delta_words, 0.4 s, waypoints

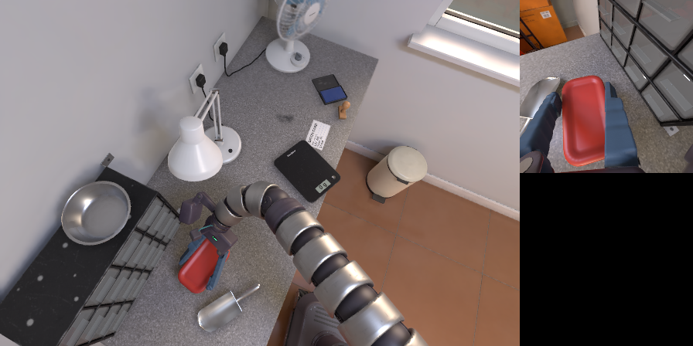R -185 886 70, -58 65 -49, -72 -12 69, 98. Camera 1874, 5 92 38, 100 -5 0

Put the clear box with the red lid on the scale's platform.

R right 5 up 20 away 11 cw 1 close 8
